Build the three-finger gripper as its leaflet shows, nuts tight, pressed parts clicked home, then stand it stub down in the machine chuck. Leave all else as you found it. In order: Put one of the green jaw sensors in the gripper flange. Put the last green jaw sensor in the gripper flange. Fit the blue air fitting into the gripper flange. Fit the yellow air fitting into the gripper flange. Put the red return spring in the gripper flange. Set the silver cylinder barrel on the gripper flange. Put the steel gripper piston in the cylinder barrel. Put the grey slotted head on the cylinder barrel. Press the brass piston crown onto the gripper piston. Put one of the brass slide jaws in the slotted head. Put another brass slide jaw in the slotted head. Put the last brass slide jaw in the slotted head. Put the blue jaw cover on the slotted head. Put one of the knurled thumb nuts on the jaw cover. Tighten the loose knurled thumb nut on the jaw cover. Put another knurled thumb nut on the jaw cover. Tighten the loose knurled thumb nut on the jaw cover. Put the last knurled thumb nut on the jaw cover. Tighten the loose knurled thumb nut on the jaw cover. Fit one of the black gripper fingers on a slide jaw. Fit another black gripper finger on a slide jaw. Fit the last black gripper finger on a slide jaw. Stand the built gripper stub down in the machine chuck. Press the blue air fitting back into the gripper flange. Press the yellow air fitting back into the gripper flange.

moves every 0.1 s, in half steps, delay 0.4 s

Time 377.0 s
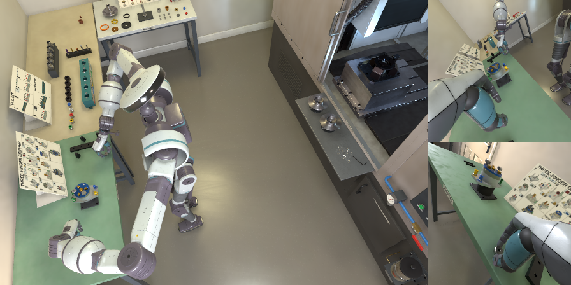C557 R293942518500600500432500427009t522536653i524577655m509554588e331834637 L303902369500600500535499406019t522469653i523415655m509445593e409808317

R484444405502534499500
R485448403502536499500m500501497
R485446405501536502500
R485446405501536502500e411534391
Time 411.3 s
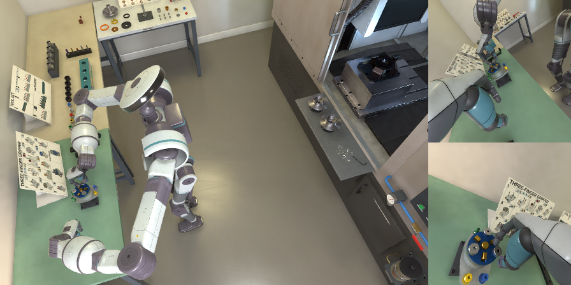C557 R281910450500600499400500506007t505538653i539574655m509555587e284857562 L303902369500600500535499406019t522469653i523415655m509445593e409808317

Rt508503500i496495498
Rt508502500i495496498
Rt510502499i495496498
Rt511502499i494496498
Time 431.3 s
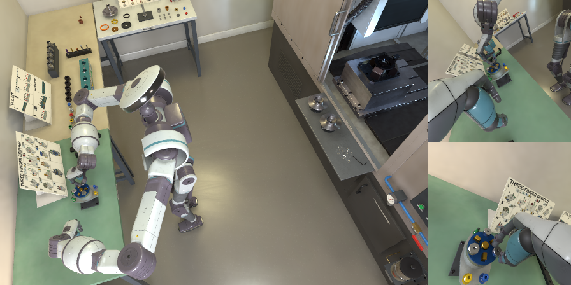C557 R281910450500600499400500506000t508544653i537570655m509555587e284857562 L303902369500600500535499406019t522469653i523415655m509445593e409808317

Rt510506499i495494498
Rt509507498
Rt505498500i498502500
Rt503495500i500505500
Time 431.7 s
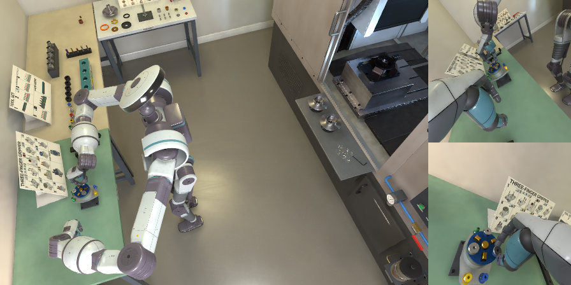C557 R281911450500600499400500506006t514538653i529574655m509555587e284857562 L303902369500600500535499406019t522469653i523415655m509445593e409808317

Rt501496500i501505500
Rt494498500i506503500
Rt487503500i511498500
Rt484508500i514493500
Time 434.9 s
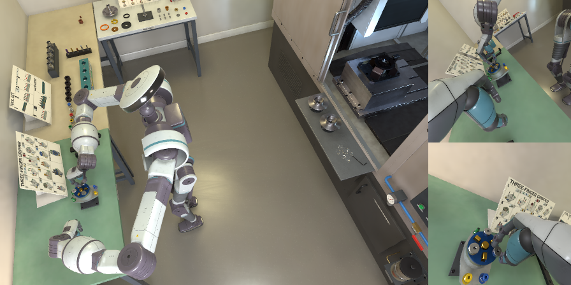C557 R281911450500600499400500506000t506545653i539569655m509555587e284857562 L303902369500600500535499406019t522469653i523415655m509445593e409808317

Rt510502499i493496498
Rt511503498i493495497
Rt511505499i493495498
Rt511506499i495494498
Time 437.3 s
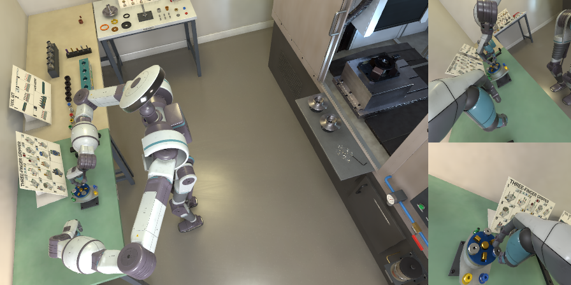C557 R281911450500600499400500506000t508543653i536571655m509555587e284857562 L303902369500600500535499406019t522469653i523415655m509445593e409808317

Rt502498500i499501500
Rt500495500i501504500
Rt499495500i502504500
Rt496498499i504502499
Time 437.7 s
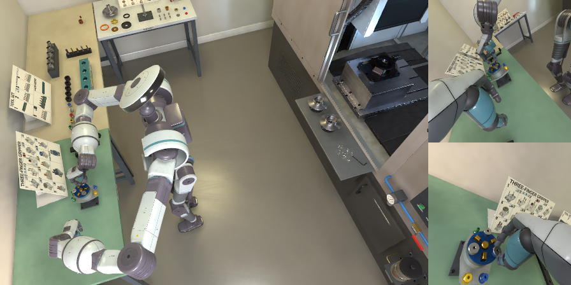C557 R281911450500600499400500506005t513539653i531574655m509555587e284857562 L303902369500600500535499406019t522469653i523415655m509445593e409808317

Rt493502500i507498500
Rt491506500i508495500
Rt492507500i507494500
Rt498507500i503494500
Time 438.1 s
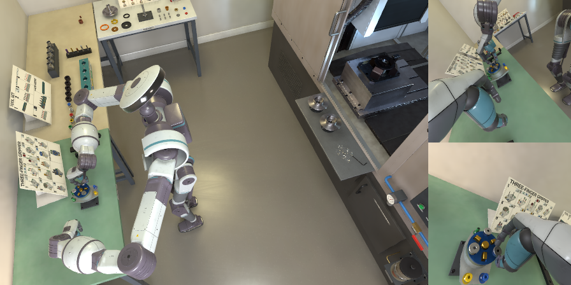C557 R281911450500600499400500506012t513535653i532578655m509555587e284857562 L303902369500600500535499406019t522469653i523415655m509445593e410808317

Rt504508500i498493499
Rt508509500i494491498
Rt508505500
Ri496494498
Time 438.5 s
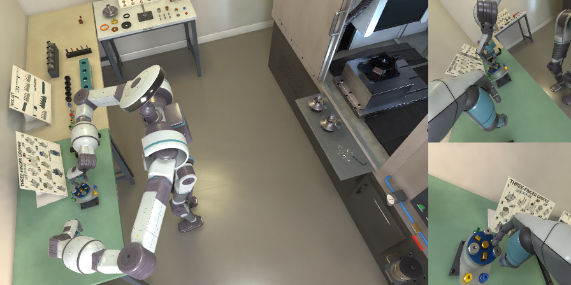C557 R281911450500600499400500506004t503540653i541572655m509555587e284857562 L303902369500600500535499406019t522469653i523415655m509445593e410808317

hold
Rt506503500i497494498
hold
Rt506503500
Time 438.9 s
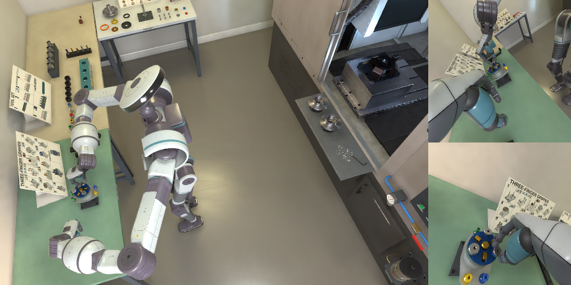C557 R281911450500600499400500506000t507545653i538569655m509555587e284857562 L303902369500600500535499406019t522469653i523415655m509445593e409808317

Ri497495498
Rt507504500
hold
Rt505506499i497493497
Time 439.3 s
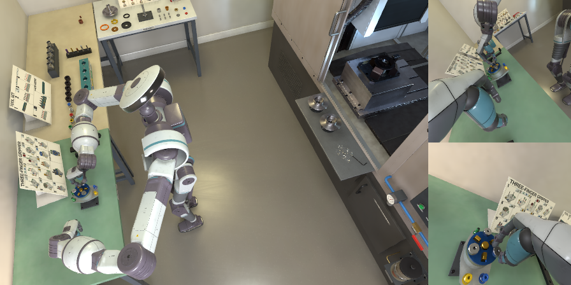C557 R281911450500600499400500506000t507544653i537570655m509555587e284857562 L303902369500600500535499406019t522469653i523415655m509445593e409808317

Rt502503499i499496498
Rt498498500i502500499
Rt496496500i503502500
Rt499494500i500504500
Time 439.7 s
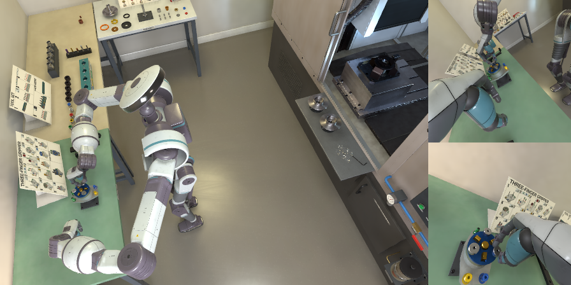C557 R281911450500600499400500506000t509543654i537571655m509555587e284857562 L303902369500600500535499406019t522469653i523415655m509445593e409808317

R500500500t505492500i494507500
Rt512492500i489507500
Rt514494500i488506500
Rt499501500i501500500
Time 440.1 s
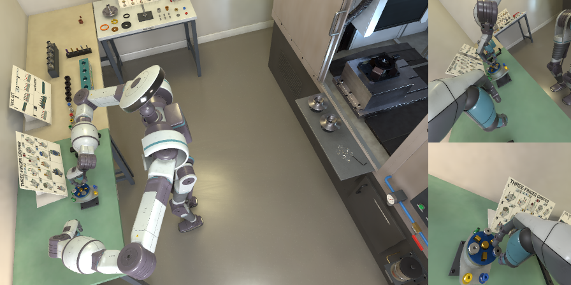C557 R281911450500600499400500506003t506541653i539572655m509555587e284857562 L303902369500600500535499406019t522469653i523415655m509445593e409808317

Rt502501500i496502500m500499504
Rt504500500i496503500m500499506
Ri494503500
Rt504502500i497500500
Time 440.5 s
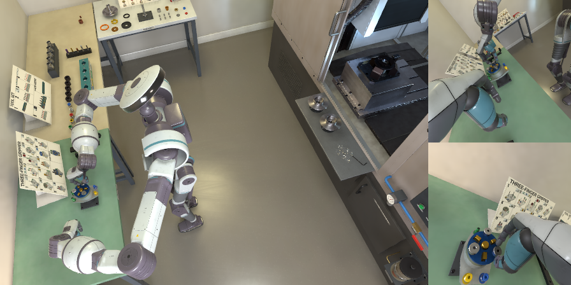C557 R281911450500600499400500506014t516533653i528580655m509555587e284857562 L303902369500600500535499406019t522469653i523415655m509445593e410808317

Rt501502500i499495500
hold
Rt500501500i500494500
Ri500494500
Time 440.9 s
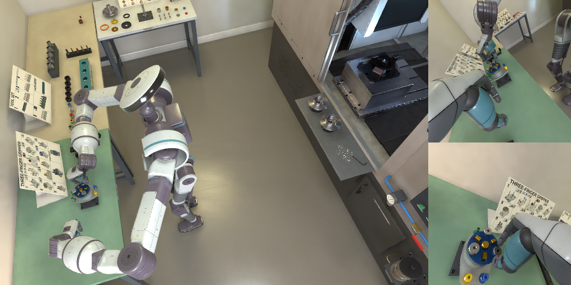C557 R281911450500600499400500506015t520533653i524582655m509554592e284857562 L303902369500600500535499406019t522469653i523415655m509445593e409808317

Ri501495500
Rt501503499i501498499
Rt501507498i501496498m500500498
Rt501510498i501493498m500499496
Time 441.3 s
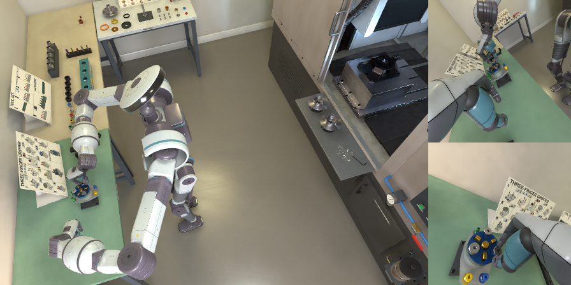C557 R281911450500600499400500506012t521534654i523577655m509554593e284857562 L304902369500600500535499406019t522469653i523415655m509445593e410808317

hold
Rm500500496
Rt501508498m500500496
Ri501493498m500500496
Rm500500496
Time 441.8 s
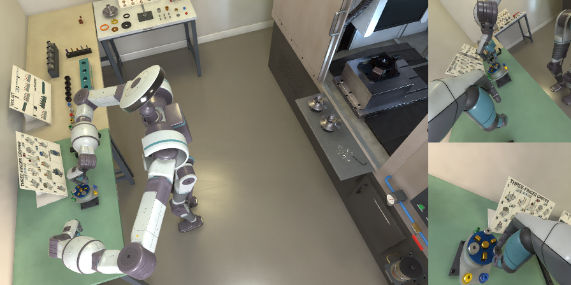C557 R281911450500600499400500506009t521535653i524575655m509554590e284857562 L303902369500600500535499406019t522469653i523415655m509445593e409808317

hold
Rm500500496
hold
Rm500500497
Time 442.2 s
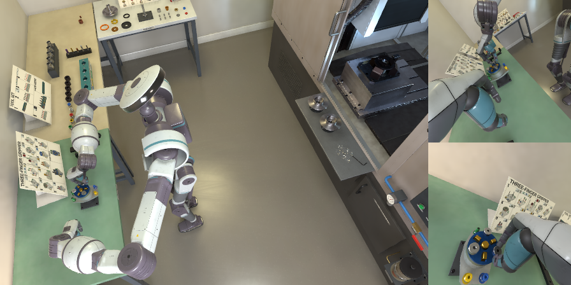C557 R281911450500600499400500506009t521535653i524575655m509554586e284857562 L303902369500600500535499406019t522469653i523415655m509445593e410808317

Rm500501498
hold
Rm500502498
hold
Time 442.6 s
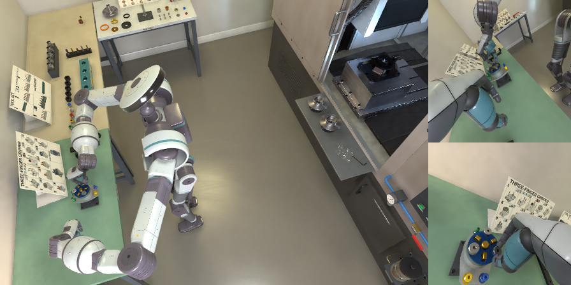C557 R281911450500600499400500506009t521535653i524575655m509554581e284857562 L303902369500600500535499406019t522469653i523415655m509445593e410808317

hold
Rt501506499i501495499m500499501
Rt500497500i501503500m500499503
Rt499495500i501505500m500499504
Rt494497500i505503500m500500504
Rt488502500i511498500m500500503
Rt484508500i515493500m500500503
Rt487509500i512491500
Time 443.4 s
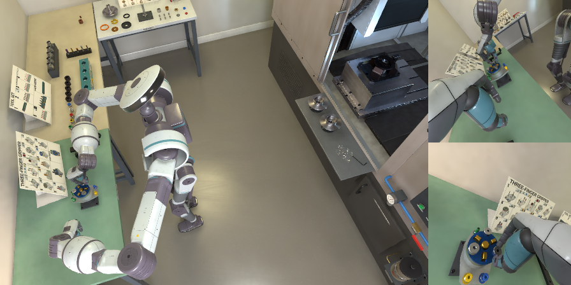C557 R281911450500600499400500506012t521533653i525576655m509555580e284857562 L303902369500600500535499406019t522469653i523415655m509445593e410808317

Rt495509500i505492500
Rt503509500i498492499m500500501
Rt508509500i494491498m500500501
Rt508505500
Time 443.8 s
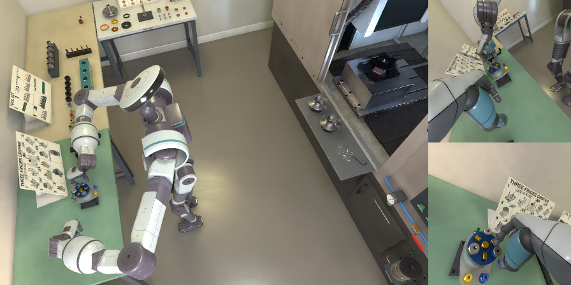C557 R281911450500600499400500506008t506536653i538573655m509555585e284857562 L303902369500600500535499406019t522469653i523415655m509445593e409808317

Rt507503500i495494498m500500501
Rt508502499i495495497
Rt509502499i494496497
Rt510502499i493496497
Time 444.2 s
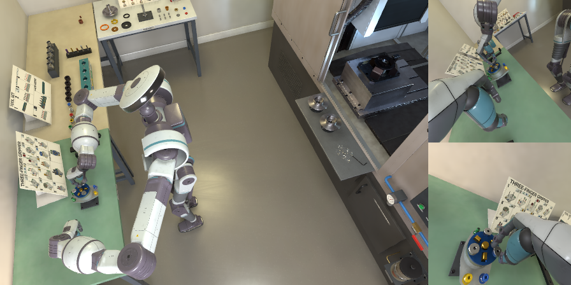C557 R281911450500600499400500506000t506544654i539568656m509555586e284857562 L303902369500600500535499406019t522469653i523415655m509445593e409808317

Rt510503498i492495497m500500501
Rt511504498i492494497
Rt511505498i493493498
Rt510507498i496493498
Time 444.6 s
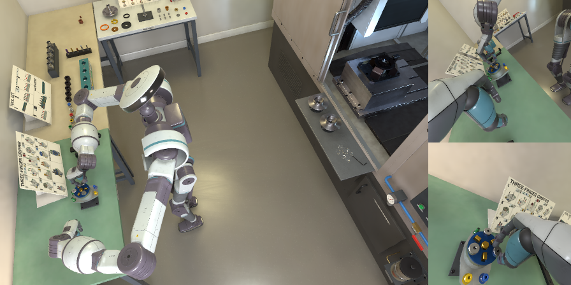C557 R281911450500600499400500506002t510541653i535571655m509555587e284857562 L303902369500600500535499406019t522469653i523415655m509445593e409808317

Rt505499500i498501500
Rt503497500i500504500
Rt502495500i500505500
Rt497497500i502503500
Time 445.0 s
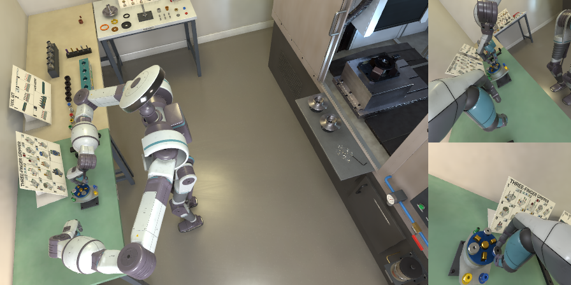C557 R281911450500600499400500506009t519536653i525574655m509555587e285857562 L303902369500600500535499406019t522469653i523415655m509445593e409808317

Rt490500500i509500500
Rt484506500i515495500
Rt484510500i515491500
Rt490510500i508491500
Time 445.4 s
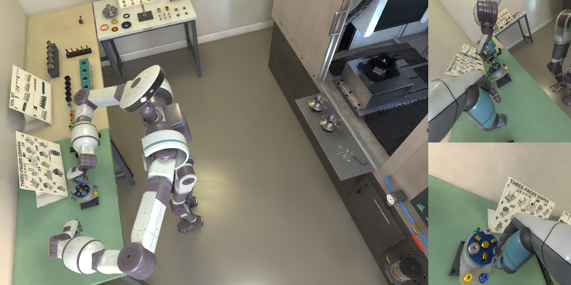C557 R281911450500600499400500506015t522532653i524578655m509555588e284857562 L304902369500600500535499406019t522469653i523415655m509445593e410808317

Rt500509500i501492499
Rt506509500i495491498
Rt508508499i494491497
Rt507503500i495494498
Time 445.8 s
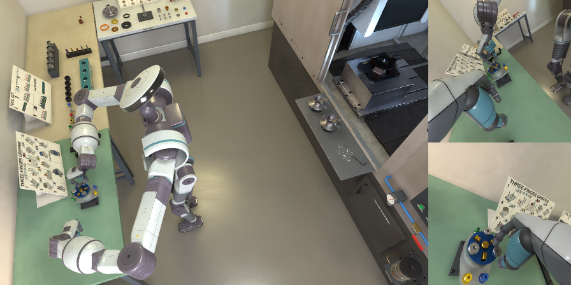C557 R281911450500600499400500506006t504537654i540572656m509555588e284857562 L303902369500600500535499406019t522469653i523415655m509445593e409808317

Rt507502500i495495498
Rt508502500i494496498
Rt510502499i494496497
Rt511502498i493495497
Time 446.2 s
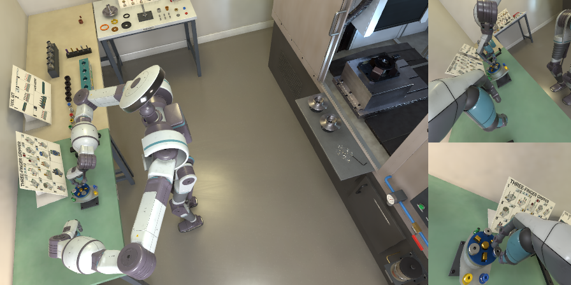C557 R281911450500600499400500506000t506544653i539568655m509555588e284857562 L303902369500600500535499406019t522469653i523415655m509445593e409808317

Rt512503498i493495497
Rt511504498i493494497
Rt510506499i495493498
Rt509507498
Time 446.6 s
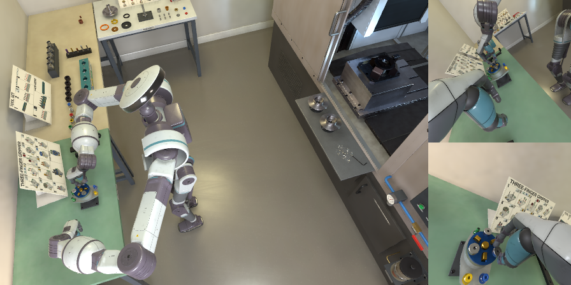C557 R281911450500600499400500506003t511540654i534572656m509555588e284857562 L303902369500600500535499406019t522469653i523415655m509445593e409808317

Rt504497500i498502500
Rt503495500i499505500
Rt500495500i500505500
Rt493498500i506502500
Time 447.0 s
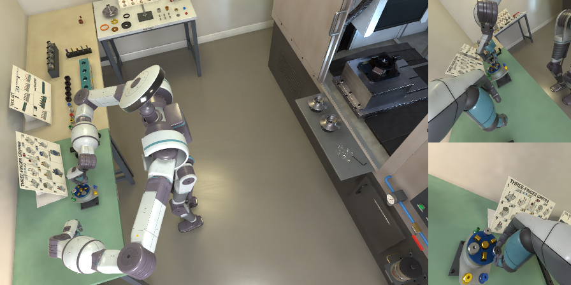C557 R281911450500600499400500506009t519536653i524575655m509555588e285857562 L303902369500600500535499406019t522469653i523415655m509445593e409808317

Rt485503500i513497500
Rt483509500i516492500
Rt488510500i512490500
Rt496510499i504492499
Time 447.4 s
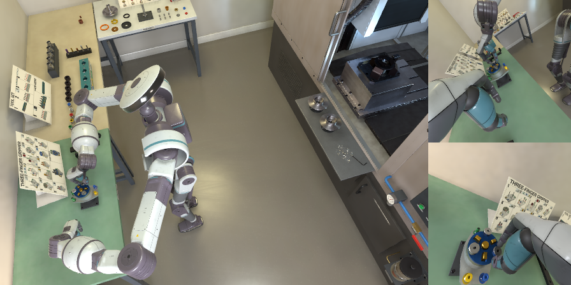C557 R281911450500600499400500506016t522531653i524579655m509555588e284857562 L304902369500600500535499406019t522469653i523415655m509445593e410808317

Rt504509499i497491498
Rt508509499i494491497
Rt508504500i495493498
Ri495494498
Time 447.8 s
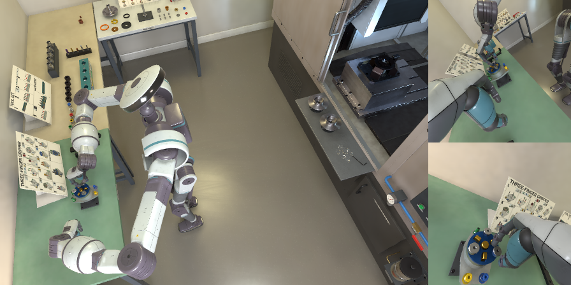C557 R281911450500600499400500506004t504539654i541571656m509555588e284857562 L303902369500600500535499406019t522469653i523415655m509445593e409808317

Rt508502500i495495498
Rt509501500i494496498
Rt510501499i493496497
Rt511502499i492495497
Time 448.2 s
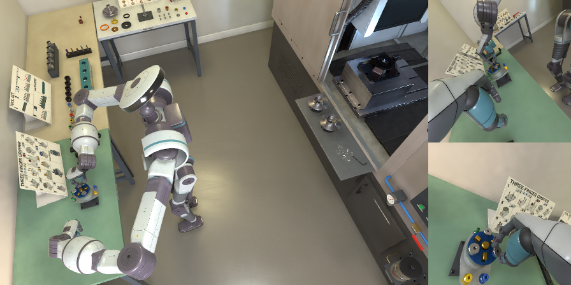C557 R281911450500600499400500506000t507544653i539568655m509555588e284857562 L303902369500600500535499406019t522469653i523415655m509445593e409808317

Rt512504498i493494497
Rt512505499i494493498
Rt510507498
Rt505498500i497501500
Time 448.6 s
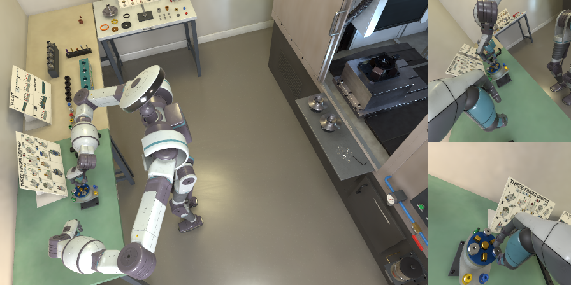C557 R281911450500600499400500506004t511539653i533573655m509555588e284857562 L303902369500600500535499406019t522469653i523415655m509445593e409808317

Rt504496500i499504500
Rt502495500i499505500
Rt496497500i503503500
Rt488501500i510499500
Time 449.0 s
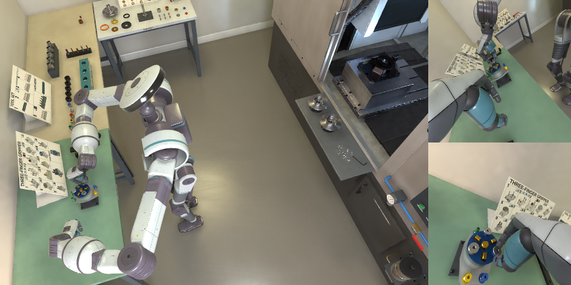C557 R281911450500600499400500506009t519536653i525575656m509555588e285857562 L303902369500600500535499406019t522469653i523415655m509445593e409808317

Rt483507500i516493500
Rt485510500i515491500
Rt492510500i507491499
Rt501509499i499492498
